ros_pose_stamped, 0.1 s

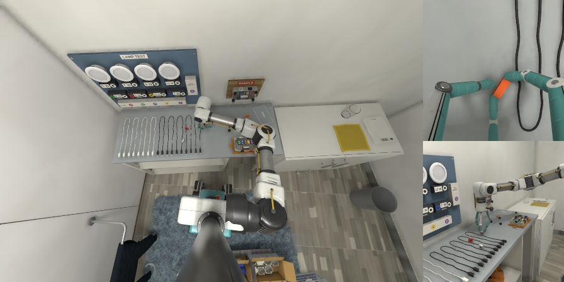R 587 102 13, 0 0 -100, 46 89 0, 25, tips 0 -4 199, 24 13 200, -23 13 200. Base. Camera 109 9 1042, 34 4 -94, 10 -99 0
pose: {position: {x: 0.5865, y: 0.1022, z: 0.0128}, orientation: {x: -0.237, y: -0.972, z: 0.001, w: 0.001}}
gripper: {position: 0.0252}
thumb: {thumb_x: 0.0000, thumb_y: -0.0041, thumb_z: 0.1987}
index: {index_x: 0.0238, index_y: 0.0130, index_z: 0.1996}
middle: {middle_x: -0.0225, middle_y: 0.0127, middle_z: 0.1996}
base: {forward: 0.0000, left: 0.0000, turn_left: 0.000}

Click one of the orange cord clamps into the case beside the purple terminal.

pose: {position: {x: 0.5851, y: 0.1016, z: 0.0245}, orientation: {x: -0.235, y: -0.972, z: 0.005, w: 0.000}}
gripper: {position: 0.0068}
thumb: {thumb_x: 0.0000, thumb_y: -0.0017, thumb_z: 0.1973}
index: {index_x: 0.0163, index_y: 0.0096, index_z: 0.1978}
middle: {middle_x: -0.0149, middle_y: 0.0083, middle_z: 0.1978}
base: {forward: 0.0000, left: -0.0001, turn_left: 0.000}
